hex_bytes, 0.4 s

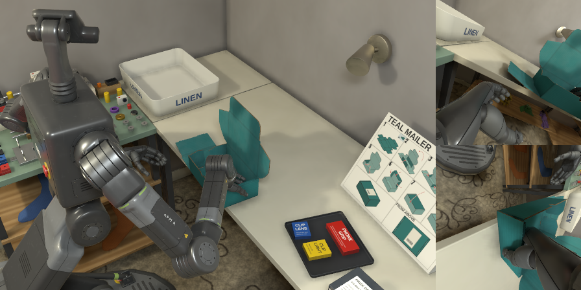R 71 1101 1199, 77 63 15, -55 52 66, 2, tips 22 55 121, 20 75 124, 4 68 124, -12 71 122, -27 71 109. L -262 1160 1416, 74 41 -54, -59 0 -81, 80, tips 15 1 124, 22 -95 126, 4 -94 126, -12 -95 121, -27 -93 108. Base. Camera 1894, -1 60 80, 100 2 0

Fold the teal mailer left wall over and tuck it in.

8367A8809790794777FFF7EF7FF80B7F87F17EF80080080080080C8028008008008008008008008008002B4800800800800800800800800800800800800800800800800800800
